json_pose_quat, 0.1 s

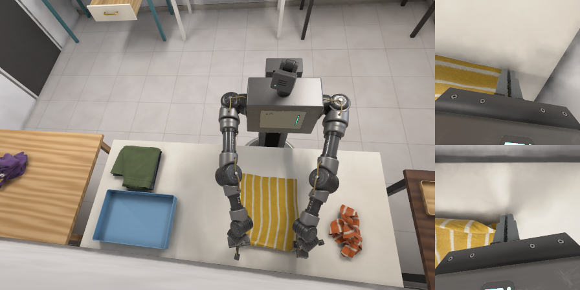R 732 -182 826, 17 5 -98, 23 -97 -1, 3. L 720 120 825, 14 -6 -99, 99 -2 14, 4. Base. Camera 797 -123 2270, -41 -16 -90, -11 99 -12
{"right": {"position": [0.732, -0.182, 0.826], "rotation": [0.013, -0.989, -0.116, -0.089], "gripper": 0.003}, "left": {"position": [0.720, 0.120, 0.825], "rotation": [0.068, 0.713, 0.697, 0.030], "gripper": 0.004}, "base": [0.000, 0.000, 0.000]}

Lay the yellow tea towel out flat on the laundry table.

{"right": {"position": [0.732, -0.181, 0.825], "gripper": 0.018}, "left": {"position": [0.721, 0.120, 0.824], "gripper": 0.018}}
